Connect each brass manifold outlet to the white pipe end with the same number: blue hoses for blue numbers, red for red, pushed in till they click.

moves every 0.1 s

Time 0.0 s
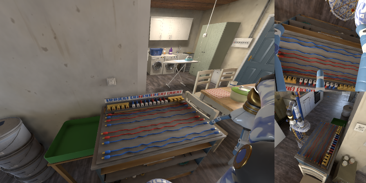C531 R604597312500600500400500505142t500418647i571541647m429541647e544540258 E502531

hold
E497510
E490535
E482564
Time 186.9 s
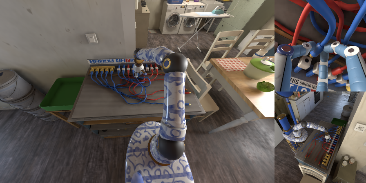C554 R500650410498597524401501488011t500483644i510509642m500510640e536561327 E496553

hold
hold
R498500507502502500500
R497500514503504500500
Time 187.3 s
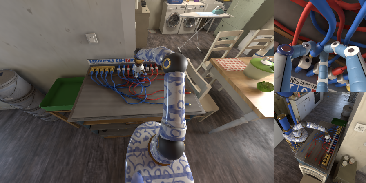C554 R500650411498597525401501489011t500482645i510509642m500510640e536561327 E496553

R497501517
R498500516501502500500
R499500514
R499499512501502500500
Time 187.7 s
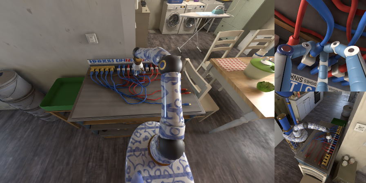C554 R499651417499596526400502492011t500482645i510509642m500510640e534566331 E496553

R499499512501503500500t500532479i471480474m522478475
R498500512501505500500t500536475i467478468m525476469
R497500513501505500500t500539471i464477462m527474463
R497500515501505500500t500540468i462476458m528474460
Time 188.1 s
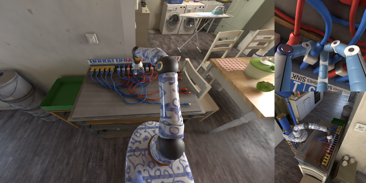C554 R498650420501596526400502498012t500482645i512508642m502509640e531569333 E496553

R497500515
Ri461477459
R498501510
hold
R498501509t500533479i467482472m522479473
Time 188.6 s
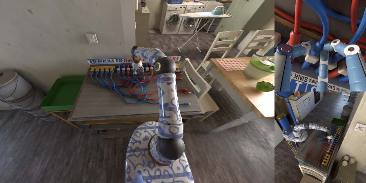C554 R498650422503597526400502502012t500481645i513506642m503508639e530570334 E496553

R499500504501499500500t500512494i487493493m508492492
R500500500500500500500t500499500i499500500m499500500
R500500499t500499500i500500501m499501500
Ri499500500m499501500
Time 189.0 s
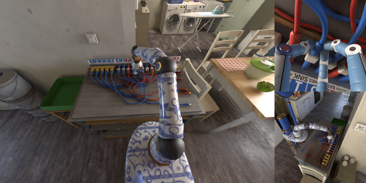C554 R499650420503597526400502502016t500478646i514507643m502509640e530569333 E496553

Ri499499499
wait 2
Ri498499499
R502493497t500500499i499499499m499500500
R506481492
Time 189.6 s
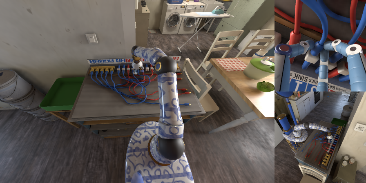C554 R499649420503597526400502502016t500478646i515508643m501510640e531568332 E496553

R516473480
R529473466t500499501i501501502m490502504
R540478457t500497501i506504503m484506505
R544483452t500497501i507505503m482503505
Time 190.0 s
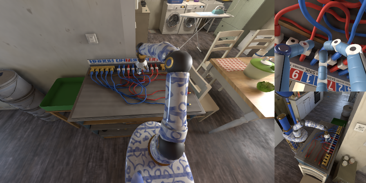C554 R509639408503596527400502502020t500477646i516508644m493511643e538554320 E496553

R546488452499501500500t500497501i506504502m486502503
R547491452499502500500
R547494455498511500500m495500501
R546497458498525500500i501501501
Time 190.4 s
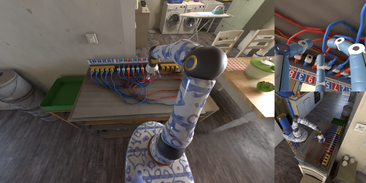C554 R528635388504596526400502508034t500475646i522512646m479513646e544541300 E496553

R545500460498535500500
R547502459498539500500
R549502459498540501500
R550502459498540501500
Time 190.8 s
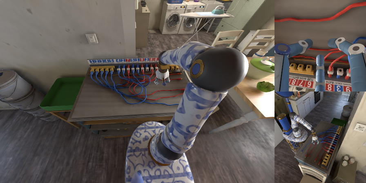C554 R548635371515597520417502556035t500474647i523513647m478513646e541536287 E496553

R550502459498540500500
R550503459498540500500
R547504461498538501500
R543506464498534501500
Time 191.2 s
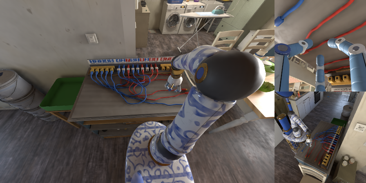C554 R568637354522597507460502591035t500474647i523513647m478513646e541534281 E496553

R541511465499524500500
R542517463499512499500
R539518464
R531516472
